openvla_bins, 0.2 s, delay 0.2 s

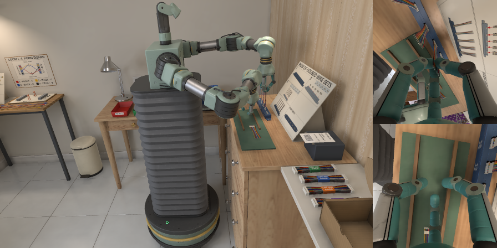R 339 -81 1407, 10 59 80, 92 24 -30, 29, tips 0 -22 147, 19 11 147, -20 11 146. L 438 -191 1409, 13 88 46, 99 -12 -5, 0, tips 0 8 145, 5 -3 145, -5 -4 145. Base. Camera 1588, -9 -89 -45

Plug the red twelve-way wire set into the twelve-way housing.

129 128 128 128 128 128 52 128 128 128 128 128 128 128 128 128 128 121 124 128 128 128 53 128 128 128 128 128 128 128 128 128 128 128 128
